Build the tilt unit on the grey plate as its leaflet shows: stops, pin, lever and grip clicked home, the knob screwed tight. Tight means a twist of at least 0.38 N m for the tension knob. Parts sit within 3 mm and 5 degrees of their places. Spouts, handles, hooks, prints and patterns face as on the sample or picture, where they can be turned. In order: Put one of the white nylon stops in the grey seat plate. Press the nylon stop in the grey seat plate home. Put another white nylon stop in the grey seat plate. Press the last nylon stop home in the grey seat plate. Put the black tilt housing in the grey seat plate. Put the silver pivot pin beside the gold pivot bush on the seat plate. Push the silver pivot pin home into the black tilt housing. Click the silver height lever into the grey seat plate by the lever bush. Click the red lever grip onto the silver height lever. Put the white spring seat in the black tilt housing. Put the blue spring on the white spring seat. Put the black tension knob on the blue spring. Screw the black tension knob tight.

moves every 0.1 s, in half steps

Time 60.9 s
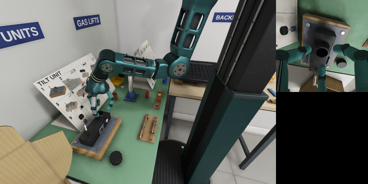C535 R452599364494598482581495441055t500465652i531518653m469518652e534551375

R511494517471558498500
R513498516473560498500
R516500515475560499500
R518502513475560499500
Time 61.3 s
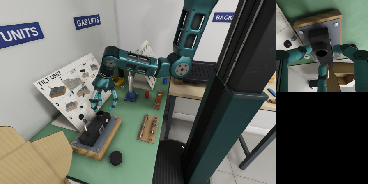C535 R454598367483593467548479415054t500465652i531518653m469518652e538552376

R519502512477562498500
R522504510480562497500
R522506510480562497500
R522510510480562497500
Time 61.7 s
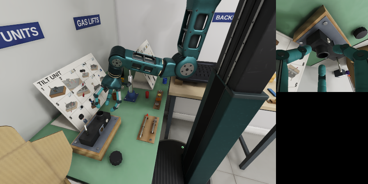C535 R459599369467587464505463407054t500465652i531518653m469518652e544552377

R521510508482562497500
R521510508482560496500
R519508507485554494500
R515508506489544496500
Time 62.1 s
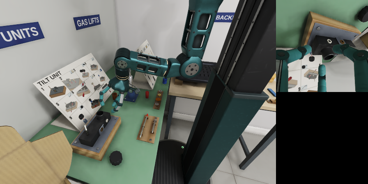C535 R463601371455584470465452420054t500465652i531518653m469518652e548552377

R509506504491532496500
R504504500494516498500
hold
R500500500
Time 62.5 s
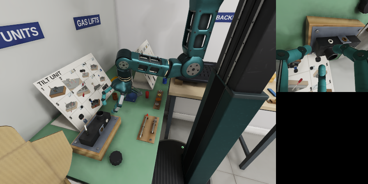C535 R464602371452584473452450428054t500465652i531518653m469518652e549552377

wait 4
R498500499
hold
hold
hold
B496500500
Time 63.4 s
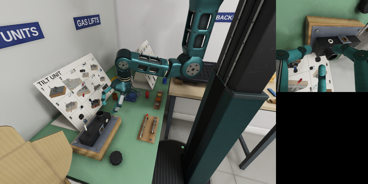C535 R464602371452584473453450428054t500465652i531518653m469518652e549552377

B485500500
B470500500
B456500501
B447500501
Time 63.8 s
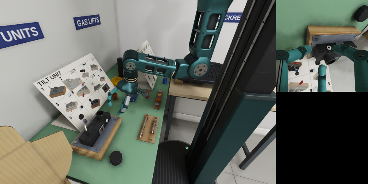C535 R474603370453584473453450428054t500465652i531518653m469518652e560552375

B443500501
B446500500
B453500500
B466500500
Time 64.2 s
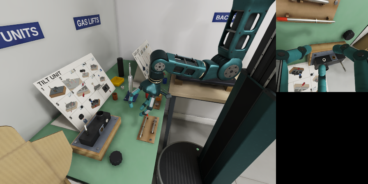C535 R499601365452583473453450427054t500465652i531518653m469518652e583552372

B482500500
hold
hold
hold
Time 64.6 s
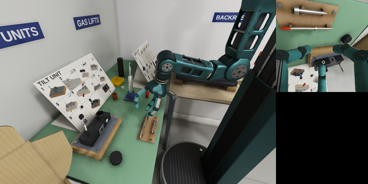C535 R503602365452584473453450427054t500465652i531518653m469518652e588552371

hold
hold
R504498500
hold
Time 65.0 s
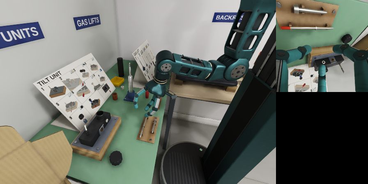C535 R503602365452584473453450427054t500465652i531518653m469518652e587552371

hold
hold
hold
R508506501497514497500
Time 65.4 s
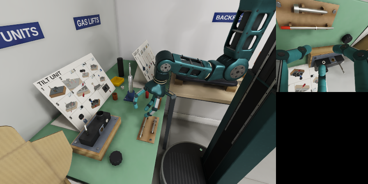C535 R502602365452584473453450428054t500465652i531518653m469518652e587552371

R517512500494530493500
R522518500488544491500
R522524500485554488500
R521526501483562487500
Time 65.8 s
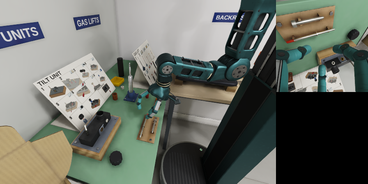C535 R506605365450585480434449445054t500465652i531518653m469518652e588552371

R520526499484564485500
R522526500484566485500
R520524499484566485500
R519524501485564484500
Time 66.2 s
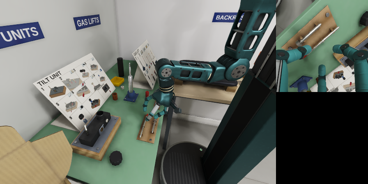C535 R511612365454589495411454495054t500465652i531518653m469518652e588552371

R517524500484564481500
R516522502484564479500
R515518501486564480500
R511516500487560478500
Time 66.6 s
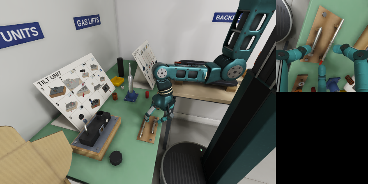C535 R515616366467594504415469542054t500465652i531518653m469518652e585552371

R508514501487554478500
R506510502489542483500
R506508502492530486500
R504504501497516492500
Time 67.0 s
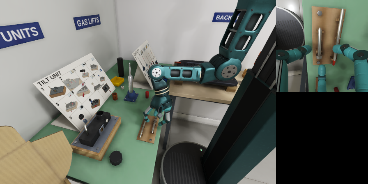C535 R517619366481598505429483568054t500465652i531518653m469518652e580552371

hold
hold
hold
R500512500497500501500
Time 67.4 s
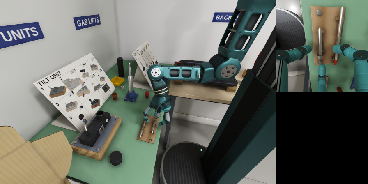C535 R517619366483598505432485572054t500465652i531518653m469518652e580552371

R500524500
R500530500
R500528500t500502500i497498500m502499500
R500520500t500504500i495497500m504498500
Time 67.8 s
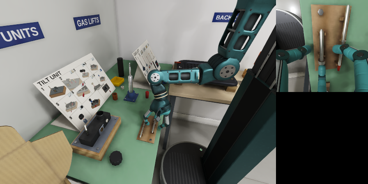C535 R517626366483598504432485572052t500466652i530517653m470517652e579552371

R498510499
R498504499t500504500i495497499m504498500
Rt500504500i495497499m504498500
Rt500504500i495497500m504498500
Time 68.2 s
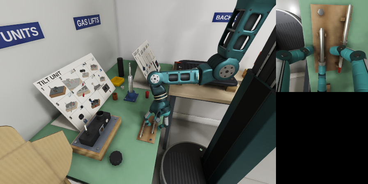C535 R517626366483598504432485572041t500471652i524514652m475515652e579552371

Rt500504500m504498500
Rt500504500i497498500m504498500
Rt500504500i496498500m504498500
Rt500504500i496498500m504498500
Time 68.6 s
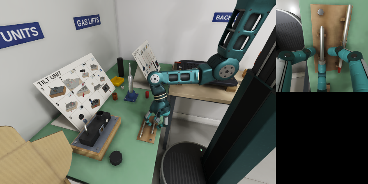C535 R517626366483598504432485572032t500476652i520511652m478513653e579552371

Rt500504500i496498500m499500500
Rt500504501i496498500
Rt500504501i496498500
Rt500504500i496498500
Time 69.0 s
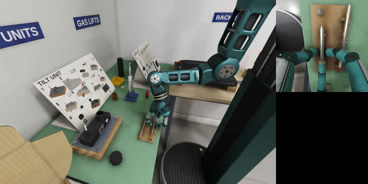C535 R517626366483598504432485572026t500481653i515509652m477513653e579552371

Rt500506500i496497500
Rt500506500i496497500
Rt500505500i496497500
Rt500506500i495497500
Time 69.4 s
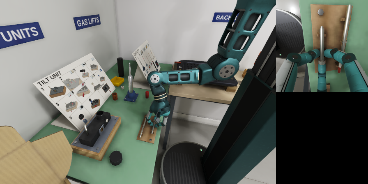C535 R517626366483598504432485572019t500487653i512507653m477513653e579552371

Rt500506497i492496496m508495497
Rt500518490i478487484m523487488
Rt500528480i466481469m535480475
R500498500
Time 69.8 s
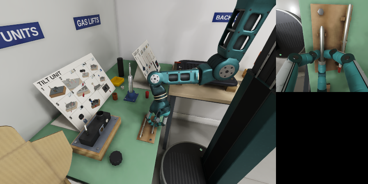C535 R517626366483598504432485572013t500489652i509505652m480511651e579552371

R499480497497506501500t500522485i472484477m527484483
R494464493497514503500t500524484i470482474m530483481
R480464484490530505500t500527481i467481469m533481477
R466472477485548507500t500522485i472483476m527484483
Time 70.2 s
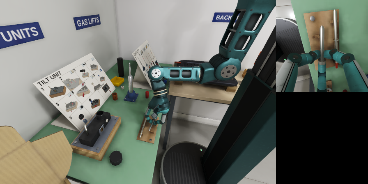C535 R515621364481598503441487580012t500489651i509505651m481511651e580552371

R453478472480560507500t500523485i471483476
R445482464479564505500t500526482i468481471m531482479
R438486460480564503500t500528480i466480467m534481475
R435488458479564499500i466480467
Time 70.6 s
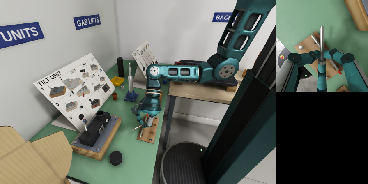C535 R502617356478598497490500599012t500489651i509505651m481511650e579552371

R433490457480564497500i466480467m534481476
R433490457479564492500i466479468
R432490459478562490500
R432492464480562486500
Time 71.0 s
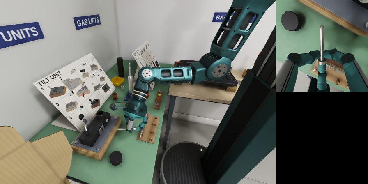C535 R489615348482598492531513594012t500489651i509505651m481511650e570551370

R435494467480558484500i466479467
R442496474483552483500
R457498484486542486500i466479467
R471498493491530490500i466479467
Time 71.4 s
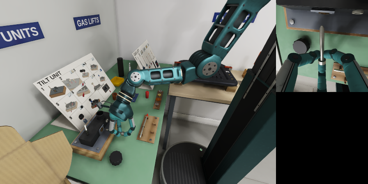C535 R476614341491598485568517571012t500489651i509505651m481511650e559548369

R486498497496516494500t501526482i468480470m531482479
Rt501521487i474483478m525486485
R500500500499500502500t501520488i475483480m524487487
Rt501520488i475483480
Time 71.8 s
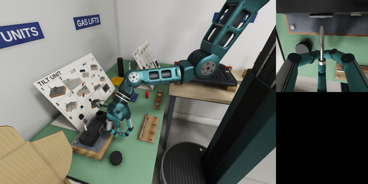C535 R475614341491598484572518568013t500489651i509505651m481511651e557547368

Rt501520488i475483479m524486486
Ri475483479
Ri475483479
R500500500500500496500t501521487i475483479
R495502502497498490500t501521487i475483479
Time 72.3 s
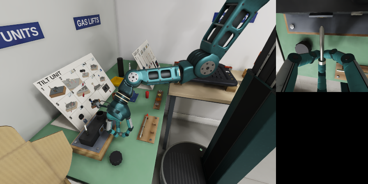C535 R475614341493598483572516568013t500489651i509505651m481511651e557547368

R490502505497498490500t501520488i475483479
R487502506t501520488i475482479
R488500504t501520488i475482479
R489498502t501521488i475482479
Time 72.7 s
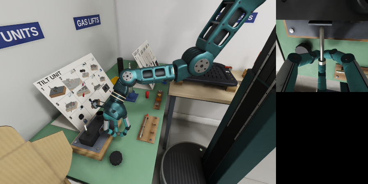C535 R472614342497598482572514568013t500489651i509505651m481511651e551545369

R490500503t501521487i475482479
R488500504t501521487i475482479
R485500505t501521487i475482479
R486500503t501521487i476482479
